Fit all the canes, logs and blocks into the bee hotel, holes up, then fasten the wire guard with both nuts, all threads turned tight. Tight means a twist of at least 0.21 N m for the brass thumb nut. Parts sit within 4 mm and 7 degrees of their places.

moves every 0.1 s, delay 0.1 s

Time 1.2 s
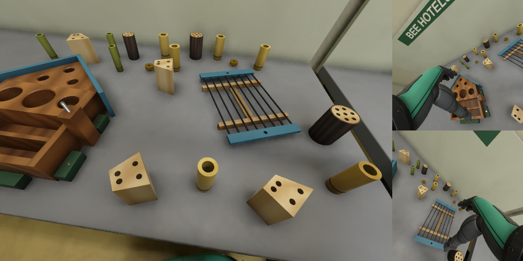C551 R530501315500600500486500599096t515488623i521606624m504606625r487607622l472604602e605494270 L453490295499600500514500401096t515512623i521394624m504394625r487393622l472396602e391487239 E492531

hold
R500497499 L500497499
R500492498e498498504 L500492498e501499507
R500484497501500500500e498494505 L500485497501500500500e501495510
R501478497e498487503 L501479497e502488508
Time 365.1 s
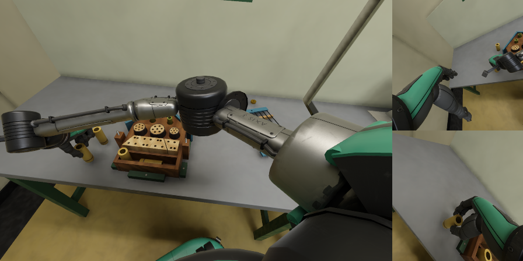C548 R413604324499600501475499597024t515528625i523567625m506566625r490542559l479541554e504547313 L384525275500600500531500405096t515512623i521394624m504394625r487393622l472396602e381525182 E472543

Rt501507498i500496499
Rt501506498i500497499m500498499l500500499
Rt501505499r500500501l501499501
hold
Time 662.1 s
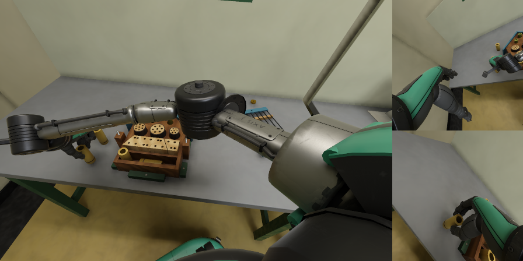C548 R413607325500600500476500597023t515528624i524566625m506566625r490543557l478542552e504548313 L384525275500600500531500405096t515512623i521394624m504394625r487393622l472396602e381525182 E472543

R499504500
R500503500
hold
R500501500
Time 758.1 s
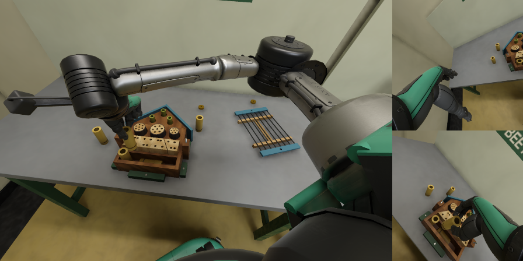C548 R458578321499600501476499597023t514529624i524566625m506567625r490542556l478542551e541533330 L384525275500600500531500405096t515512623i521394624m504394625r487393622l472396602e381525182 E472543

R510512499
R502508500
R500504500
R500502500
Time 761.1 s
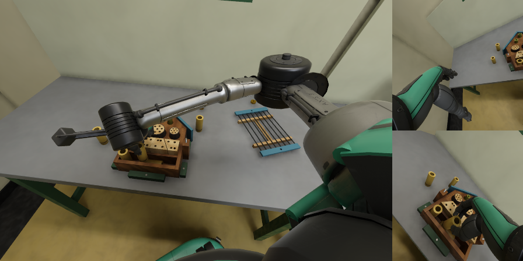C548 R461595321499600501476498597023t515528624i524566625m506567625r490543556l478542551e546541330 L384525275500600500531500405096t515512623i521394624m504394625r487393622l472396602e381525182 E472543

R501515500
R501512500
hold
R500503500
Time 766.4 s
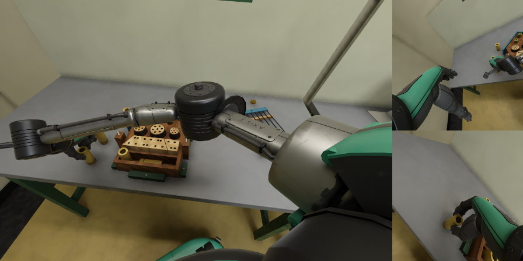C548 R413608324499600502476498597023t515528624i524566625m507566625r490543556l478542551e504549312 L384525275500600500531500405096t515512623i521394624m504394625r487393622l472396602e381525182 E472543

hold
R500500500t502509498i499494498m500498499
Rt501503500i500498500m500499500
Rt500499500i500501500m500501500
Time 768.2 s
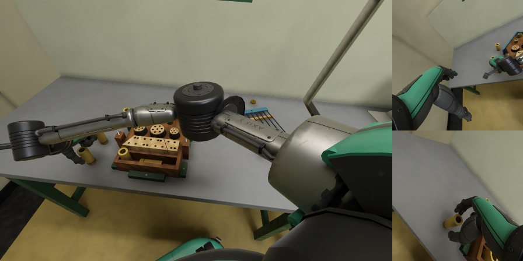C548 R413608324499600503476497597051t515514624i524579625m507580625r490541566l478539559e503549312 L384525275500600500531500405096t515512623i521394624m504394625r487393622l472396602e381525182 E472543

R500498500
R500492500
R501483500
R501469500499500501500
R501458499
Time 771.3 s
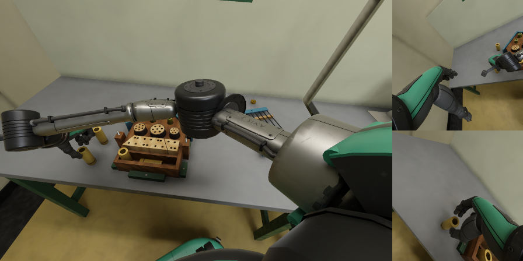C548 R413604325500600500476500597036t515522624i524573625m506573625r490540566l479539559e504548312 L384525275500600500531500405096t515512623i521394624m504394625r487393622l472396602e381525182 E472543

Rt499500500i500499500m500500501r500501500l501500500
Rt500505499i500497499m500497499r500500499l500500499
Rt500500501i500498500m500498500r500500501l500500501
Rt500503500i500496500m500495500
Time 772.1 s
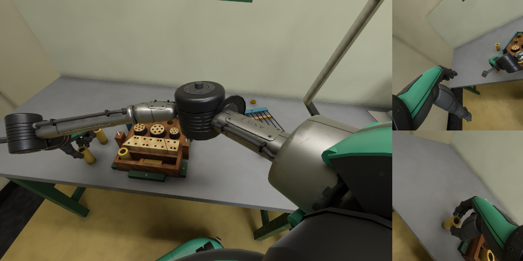C548 R413606325500600500476499597026t515527624i524567625m506567625r490540566l479539560e504549312 L384525275500600500531500405096t515512623i521394624m504394625r487393622l472396602e381525182 E472543

Rt501513496i499494498m500495498
Rt501513497i499492498m500494498r500500497l501501497
Rr500500497
Rl501500498
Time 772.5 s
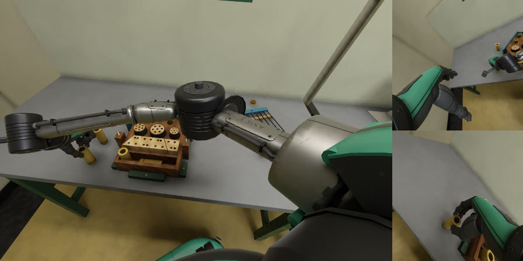C548 R413606325500600500476499597023t515529624i523567625m506567625r490540563l479539557e504549312 L384525275500600500531500405096t515512623i521394624m504394625r487393622l472396602e381525182 E472543

Rr500500497l500500498
hold
Rt501510497i499494498r500501497l500500498
Rt500509498m500496499l500501498
Rt500508498i500494499r500501498
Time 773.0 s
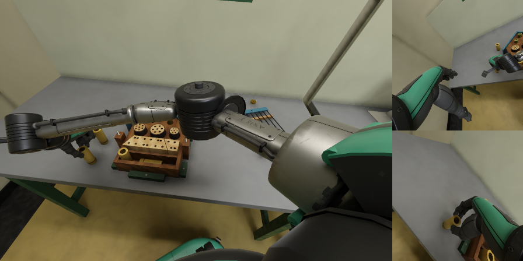C548 R413606325500600500476499597023t515529624i523567625m506567625r490540559l479540554e504549312 L384525275500600500531500405096t515512623i521394624m504394625r487393622l472396602e381525182 E472543

R500498500t500509498r500501498
R500493500l500501499e500493502
R500485500
R500471500t501508498i499496499m500497499r499501499l500501499
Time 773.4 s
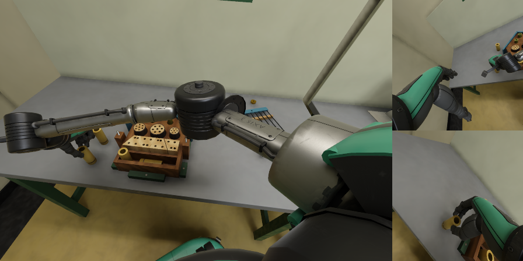C548 R413605325500600500476500597023t514529624i524567625m506567625r490541557l478541552e504548313 L384525275500600500531500405096t515512623i521394624m504394625r487393622l472396602e381525182 E472543

R501457499t501507498
R505444500t501506498i499497499m500498499e503474507
R512440499t501506499r500501501l501500501e509463511
R531452497t501507499i499496499e525468520
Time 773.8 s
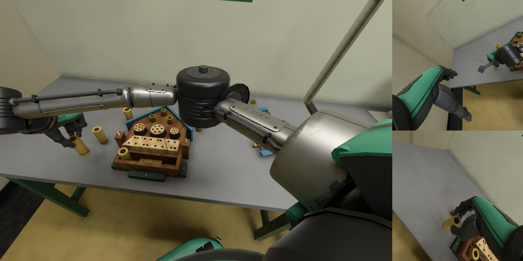C548 R413589325499600501476499597023t515528624i524567625m506567625r490542556l478542551e504540315 L384525275500600500531500405096t515512623i521394624m504394625r487393622l472396602e381525182 E472543

R551472496t502510498i499494499m500496499e541483526
R565489496t502511497r500500499e552497527
R568496496m500495499l500500499e557501523
R568502495t501509498m500496499e558504518
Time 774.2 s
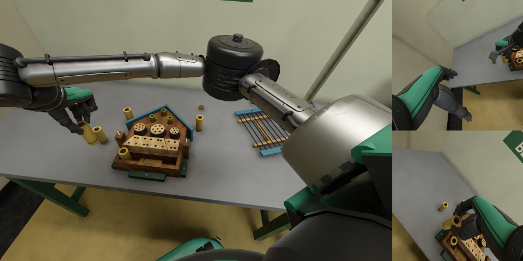C548 R431575323499600501476499597023t515529624i524567626m506567625r490543557l479542552e519532324 L384525275500600500531500405096t515512623i521394624m504394625r487393622l472396602e381525182 E472543

R564505495t501507498i499495498e556504513
R553511496i499495499m500497499
R540516497t500506499
R523516498t500508498r500500501l500500501
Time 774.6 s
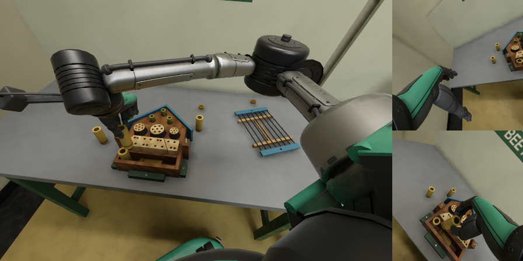C548 R456576322499600501476499597023t515528624i524567625m506567625r490543556l478542551e541533330 L384525275500600500531500405096t515512623i521394624m504394625r487393622l472396602e381525182 E472543

R510513499
R502508500t501508498
R501504500t501507499
R501502500
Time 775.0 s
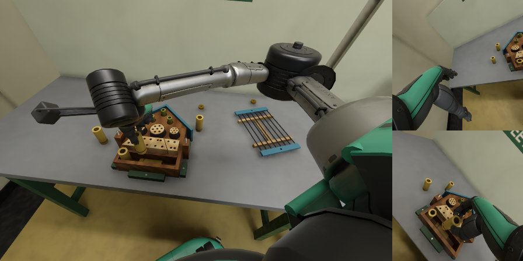C548 R462581321499600500476500597023t515528624i524567626m506567625r490542557l478542552e547536330 L384525275500600500531500405096t515512623i521394624m504394625r487393622l472396602e381525182 E472543

Rt501506499m500498500l501499500
Ri500497499r500500501l501499501
Rt501505499m500499500
Rt501504499r500499502l500499502
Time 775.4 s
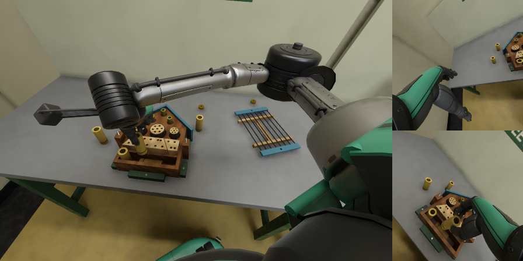C548 R462582321500600500476500597024t515528625i524567626m506567626r490542557l478541552e547536330 L384525275500600500531500405096t515512623i521394624m504394625r487393622l472396602e381525182 E472543

Rt500503499i500498499r500499503l500499502
R500500499r500499503l500499502
R501503500l501500502
R502506500500500501500t501507499i499496500m500498499
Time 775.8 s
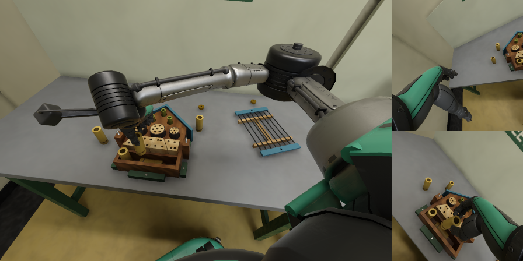C548 R462582321500600500476500597024t515528624i524567625m506567626r490541560l478540555e547536330 L384525275500600500531500405096t515512623i521394624m504394625r487393622l472396602e381525182 E472543

R502509500t501509498i499495499m500496499r500501498l500501499
R501511500t501510498i499494499l500500498
R499512500t501508498i499495499r500500497l500501498
R497511500t501507498i499496499m500498499r500501497l500501498
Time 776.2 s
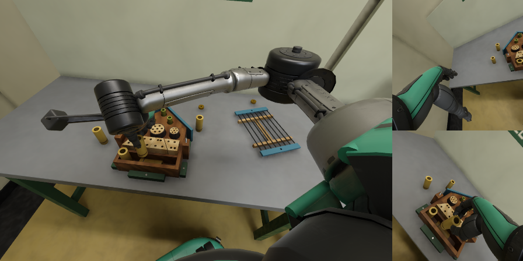C548 R463586321499600500476500597023t515528624i524567625m506567626r490542560l478541554e548538330 L384525275500600500531500405096t515512623i521394624m504394625r487393622l472396602e381525182 E472543

R496508500t501505499i499497499r500501498
R498504500t500504499m500499499r499500500
R499501500r500499502l501499501
R500500500t500506499i500496499m500498499
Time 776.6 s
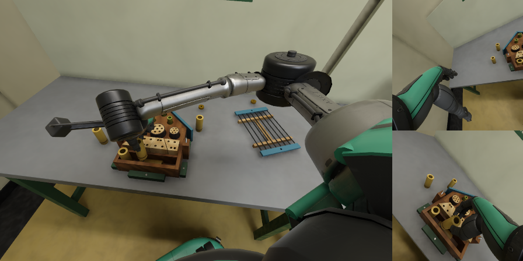C548 R462589321499600500476500597024t515528624i524567625m506567625r490542557l478541552e547540330 L384525275500600500531500405096t515512623i521394624m504394625r487393622l472396602e381525182 E472543

Rt501508498i500495499m500497499r500501500
R500500500t501509498r500501498l500501499
Ri499495499
Rl500501498
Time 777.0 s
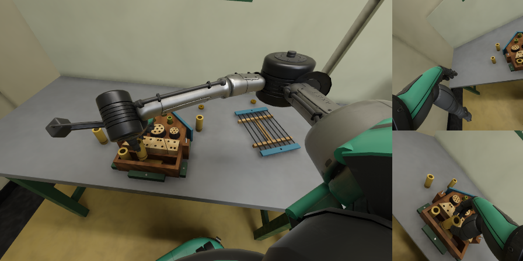C548 R461589321499600500476500597023t515528624i524567625m506567625r490542558l479541553e547540330 L384525275500600500531500405096t515512623i521394624m504394625r487393622l472396602e381525182 E472543

Rt501508498
R500501500t501507498
R500502500
R500505500
R500507500t501508498
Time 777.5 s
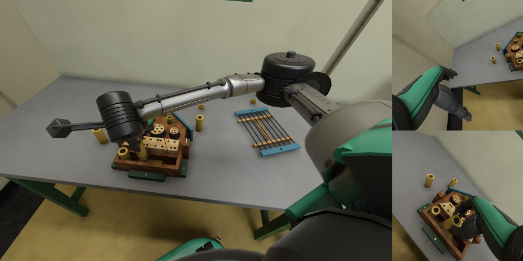C548 R461590321499600500476500597023t515528624i524567625m506567625r490542557l478542551e547540330 L384525275500600500531500405096t515512623i521394624m504394625r487393622l472396602e381525182 E472543

R500508500t501509498m500496499r499501499e500500500
R500507500i499494498
R500504500
hold
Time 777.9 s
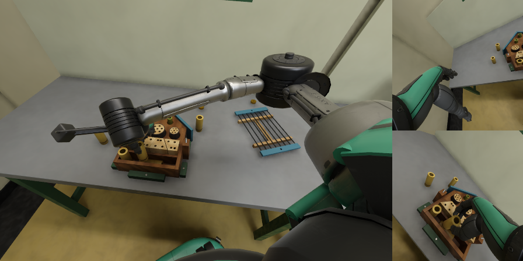C548 R461593321499600500476500597023t515528624i524567625m506567625r490543556l478542551e547541330 L384525275500600500531500405096t515512623i521394624m504394625r487393622l472396602e381525182 E472543

hold
Rt501510498
hold
hold
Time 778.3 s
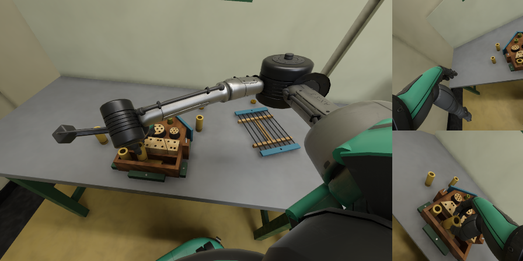C548 R461593321499600500476500597023t515528624i524566625m506566625r490543556l478542551e547541330 L384525275500600500531500405096t515512623i521394624m504394625r487393622l472396602e381525182 E472543

R500504499
R501509499
R501514499t501509498i499495499m500497499
R501515500t501508498
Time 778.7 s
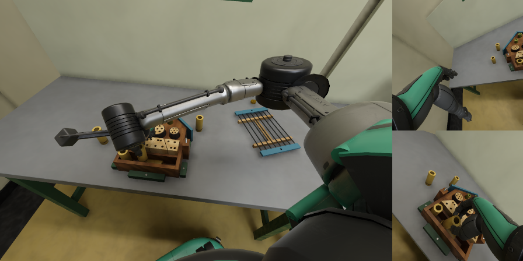C548 R462596321499600500476500597023t515528624i524566625m506566625r490543556l478542551e547542329 L384525275500600500531500405096t515512623i521394624m504394625r487393622l472396602e381525182 E472543

R500511500m500498499
hold
Rm500499500
Rm500498500
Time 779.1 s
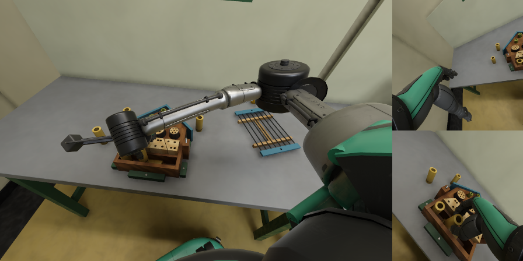C548 R461599321499600500476500597023t515529624i524567625m506566625r490543556l478542551e547544329 L384525275500600500531500405096t515512623i521394624m504394625r487393622l472396602e381525182 E472543

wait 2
R500496500
R500489500
R500481500
R500477500t502507499
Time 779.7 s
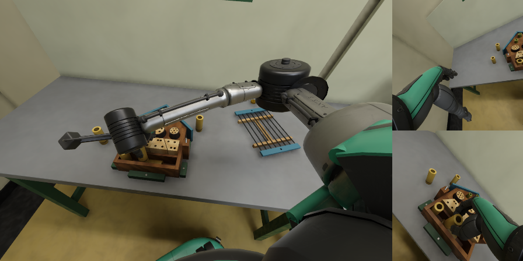C548 R462597321499600500476500597023t515529624i524567625m506566625r490543556l478542551e547543329 L384525275500600500531500405096t515512623i521394624m504394625r487393622l472396602e381525182 E472543

R500482500e499490501
R500489500i499495499r500500501l500500501
R500494500t501506498i499496499m500499499r500499501
Rl501499501
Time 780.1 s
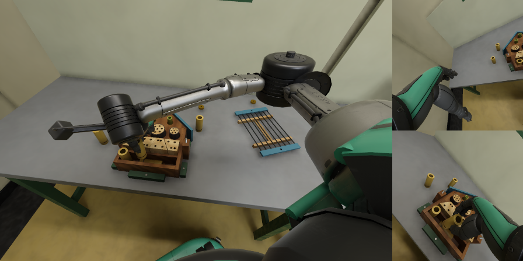C548 R461591321499600500476500597023t516528625i524567625m506566625r490543557l478542552e547540330 L384525275500600500531500405096t515512623i521394624m504394625r487393622l472396602e381525182 E472543

R500498500t500504499i499496499m499500500r500499502l501499501
Rt500506499i499495499m500499500l501499502
Rt501511497i499493498m500497499r500500501l500500501
Rr500501498l500501499
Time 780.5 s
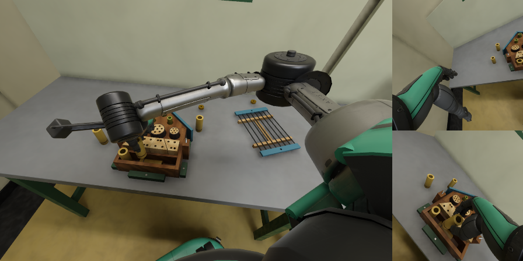C548 R461590321499600500476500597024t515528624i523567625m506567625r490542559l479541553e547540330 L384525275500600500531500405096t515512623i521394624m504394625r487393622l472396602e381525182 E472543

hold
Rt501509498l500501498
R500499500t501510497r500501499
R501492500
R498482500
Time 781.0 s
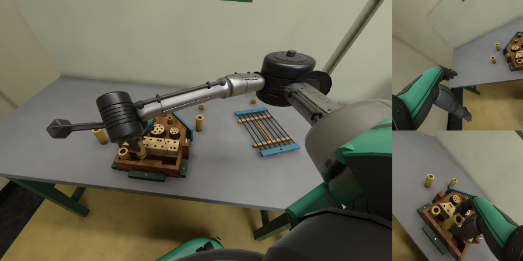C548 R461590321499600500476500597023t515529624i524567625m506566625r490543557l478542551e547540330 L384525275500600500531500405096t515512623i521394624m504394625r487393622l472396602e381525182 E472543

R486470500i499492498m500497499r500500499
R471465501t501512497m500496499
R453473503e457485496
R439486504e445489490
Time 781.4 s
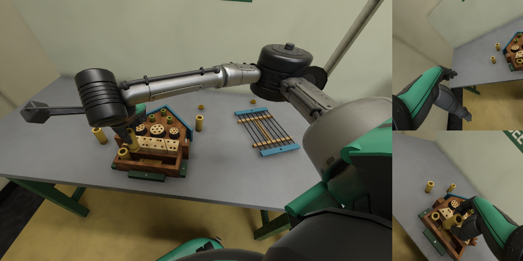C548 R456580321499600500476499597023t515529624i524567625m506566625r490543556l478542551e541536330 L384525275500600500531500405096t515512623i521394624m504394625r487393622l472396602e381525182 E472543

R432496504e440494484
R431501504e441497479
R434510504e444502474
R441521504e451508472
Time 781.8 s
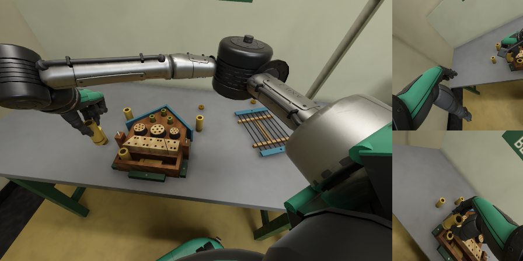C548 R430576323500600500476500597023t515529624i524567625m506566625r490543556l478542551e518532324 L384525275500600500531500405096t515512623i521394624m504394625r487393622l472396602e381525182 E472543

R462540503t502511498e470517479
R484556502t502510498e488525489
R497556501m500497499e498526495
R501547501t501510498i499494499e501527496
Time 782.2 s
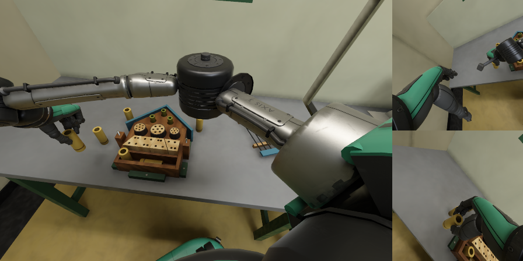C547 R413590324500600500476500597023t515529624i524567625m506566625r490543556l478542551e504538315 L384525275500600500531500405096t515512623i521394624m504394625r487393622l472396602e382525182 E472543

R501531500t501509498m500498500e502522497
R500518500t501508498e502517497
R500508500t500506499i499495499m500499500
R500504500t500505499r500500501l501499501
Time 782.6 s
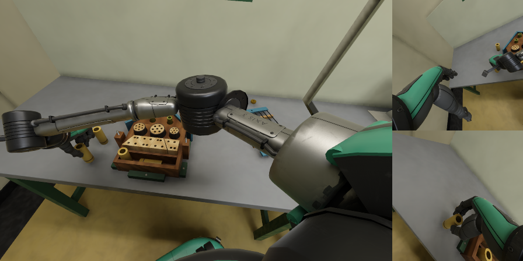C548 R413604324499600500476499597023t515529624i524567626m506566626r490543556l478542551e504547313 L384525275500600500531500405096t515512623i521394624m504394625r487393622l472396602e381525182 E472543

R501502500t500504499i500496499m500499499r500499502l501499502
Rt501503499i500497499m500500499r500499503
Rr500499503l501499503
R500500500t501504499r500499503
